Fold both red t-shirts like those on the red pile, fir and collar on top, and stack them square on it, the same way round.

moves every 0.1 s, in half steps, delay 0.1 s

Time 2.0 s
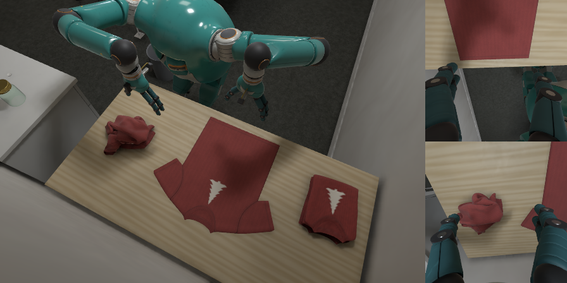C563 R436684384500600499586500448126t500425646i512574647m488574647e378639430 L530677374501600500414500551126t500575645i512426647m488426647e587648412

hold
R497500499500498500500
R493502499500496500500t500501500i500499500m500499500
R487502499500492500500t500502501i500498501m500498501
R478504499500486500500t500508503i500494502m500494502
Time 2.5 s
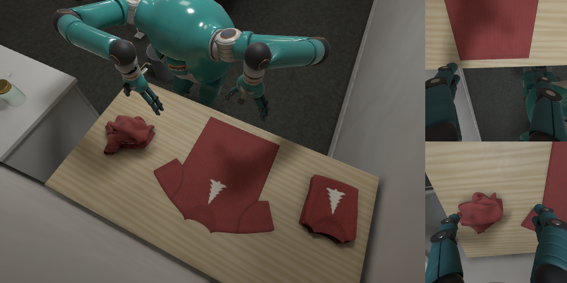C563 R434684384500600499587500451126t500426646i512573647m488573647e377639430 L530677374501600500414500551126t500575645i512426647m488426647e587648412

R468506497500480500500t500503500i500499500m500499500
R459508496500476500500t500510503i500492502m500492502
R455508496500472500500t500499498i500499499m500499499
R452508495500470500500t500500498i500499499m500499499
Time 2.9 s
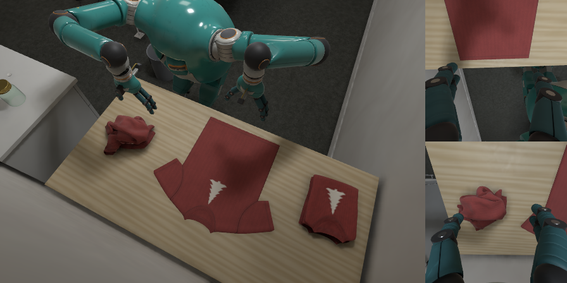C563 R427686384500600499594500465117t500433648i512567648m488567648e373641431 L530677374500600500414500551126t500575645i512426647m488426647e587648412

R451508493500470500500t500499497i500500498m500500498
R449508494500470500500t500502499i500497499m500497499
R450508496500470500500t500504499
R450508496500468500500t500504500i500495500m500495500e474508516
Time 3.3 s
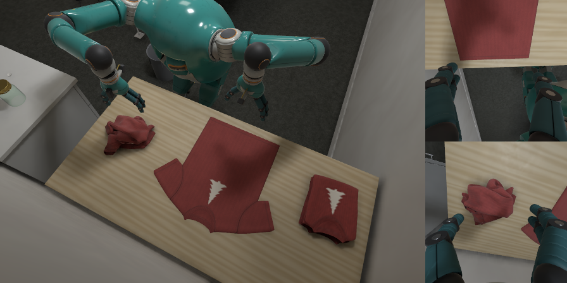C563 R416687382500600499599500488115t500434645i512565647m488565647e366645434 L530677374500600500414500551126t500575645i512426647m488426647e587648412

R451508493500468500500t500504500i500496500m500496500e477504517
R451508493500470500500t500503500i500495500m500495500e478510514
R450510496500470500500t500509500i500496500m500496500
R450508496500470500500t500508500i500495500m500495500
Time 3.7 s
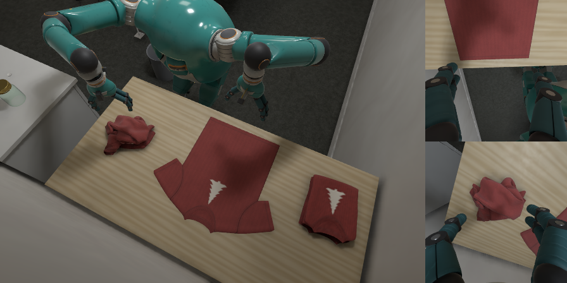C563 R405689381501600499599499511104t500439645i512560647m488560647e361647438 L530677374500600500414500551126t500575645i512426647m488426647e587648412

R452508495501470502500t500508500i500496500m500496500
R451508493501470502500t500506500i500495500m500495500
R449510494500468500500t500506500i500496500m500496500
R452508495500468500500t500505500i500495500m500495500
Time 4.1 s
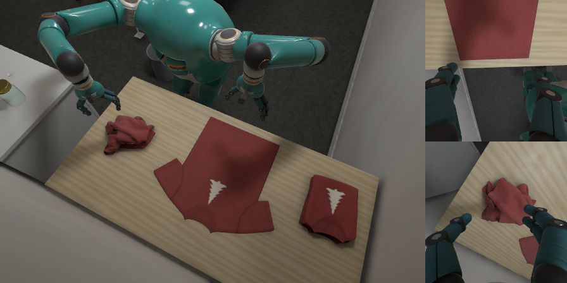C563 R394691380500600500594500534089t500448645i512555647m488555647e356650441 L530677374500600500414500551126t500575645i512426647m488426647e587648412

R450508496500470500500t500502500i500499500m500499500
R452508495500470500500t500504500i500492500m500492500
R449510494500470500500t500498500i500496500m500496500
R449510494500470500500t500506500i500489500m500489500e487504515
